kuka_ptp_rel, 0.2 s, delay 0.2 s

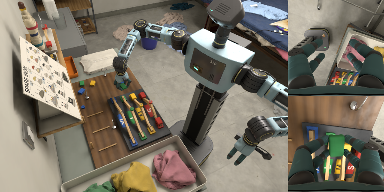R joints 75 82 -89 109 -98 83 37, 393 -405 152, -8 -7 -99, -98 16 7, 27, tips 18 -20 130, 19 23 131, -19 22 131, -19 -21 130. L joints 105 92 -94 123 -85 99 31, 360 379 292, 0 0 -100, 100 0 0, 54, tips 18 35 131, 19 -35 131, -19 -34 131, -19 35 131. Torso joints 791. Base. Camera 922 362 1091, -46 -48 -75, -74 68 2

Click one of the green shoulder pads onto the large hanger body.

R: PTP_REL {A1 -1.45, A2 -1.38, A3 -0.88, A4 -1.48, A5 -0.88, A6 -1.93, A7 0.64}
R: GRIP(12.5)
L: PTP_REL {A1 0.00, A2 0.09, A3 0.00, A4 0.06, A5 -0.01, A6 -0.01, A7 -0.03}
L: GRIP(54.5)
